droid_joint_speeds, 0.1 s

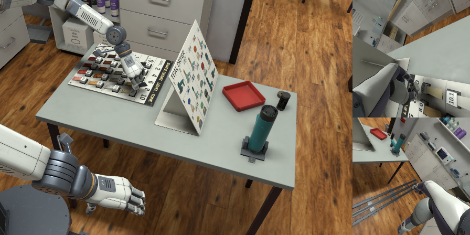R joints -4 141 -35 125 -22 1 151, 418 -450 1087, 0 0 -100, 100 0 0, 96, tips 15 -12 123, 21 106 124, 4 106 125, -13 107 122, -28 104 102. L joints 70 50 -97 83 105 -33 -63, 596 221 869, 25 6 -97, -22 97 1, 11, tips 15 -28 124, 15 -65 125, 7 -44 64, -10 -41 57, -21 -40 52. Torso joints 771. Base. Camera 388 -856 1827, 25 64 -72, 96 -27 9

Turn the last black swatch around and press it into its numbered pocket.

[0.00, 0.01, 0.00, 0.01, 0.00, 0.00, 0.00, 0.00, 0.000, 0.000, 0.000, 0.000, 0.000, 0.000, 0.000, 0.000, 0.000, 0.000, 0.000, 0.000, 0.000, 0.000, 0.000, 0.27, 0.18, -0.40, 0.30, -1.60, 0.32, 2.42, 1.00, 0.000, 0.000, 0.000, 0.000, 0.000, 0.000, 0.000, 0.000, 0.000, 0.000, 0.000, 0.000, 0.000, 0.000, 0.000, 0.000, 0.000, 0.000, 0.00]
